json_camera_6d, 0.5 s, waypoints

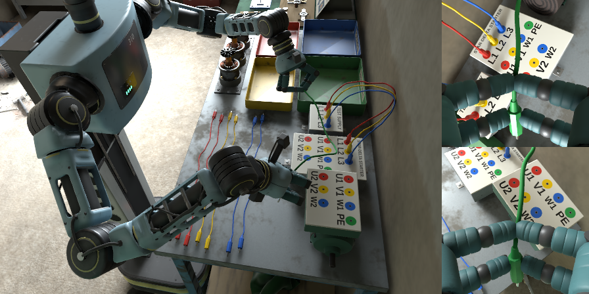R 154 75 738, 61 15 78, 68 41 -61, 0, tips 19 -5 109, 19 7 109, -19 12 108, -19 -11 108. L 245 -159 997, 45 86 24, -89 45 2, 0, tips 19 5 109, 19 -7 109, -19 -11 108, -19 11 107. Base. Camera 894, -9 -66 -75
{"right": {"position": [0.154, 0.075, 0.738], "rotation": [0.416, -0.897, -0.149, 0.677, 0.415, -0.608], "gripper": 0.000, "thumb": [0.019, -0.005, 0.109], "index": [0.019, 0.007, 0.109], "middle": [-0.019, 0.012, 0.108], "ring": [-0.019, -0.011, 0.108]}, "left": {"position": [0.245, -0.159, 0.997], "rotation": [0.086, 0.220, -0.972, -0.891, 0.453, 0.024], "gripper": 0.000, "thumb": [0.019, 0.005, 0.109], "index": [0.019, -0.007, 0.109], "middle": [-0.019, -0.011, 0.108], "ring": [-0.019, 0.011, 0.107]}, "base": [0.000, 0.000, 0.000]}

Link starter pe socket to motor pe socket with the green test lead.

{"right": {"position": [0.235, 0.055, 0.673], "rotation": [0.218, -0.770, -0.600, 0.289, 0.638, -0.714], "gripper": 0.000, "thumb": [0.019, 0.004, 0.101], "index": [0.019, -0.008, 0.097], "middle": [-0.019, -0.002, 0.098], "ring": [-0.019, 0.002, 0.097]}, "left": {"position": [0.300, -0.081, 0.934], "rotation": [0.045, -0.262, -0.964, -0.700, 0.680, -0.218], "gripper": 0.000, "thumb": [0.019, -0.004, 0.101], "index": [0.019, 0.008, 0.096], "middle": [-0.019, 0.002, 0.098], "ring": [-0.019, -0.001, 0.098]}, "base": [0.000, 0.000, 0.000]}
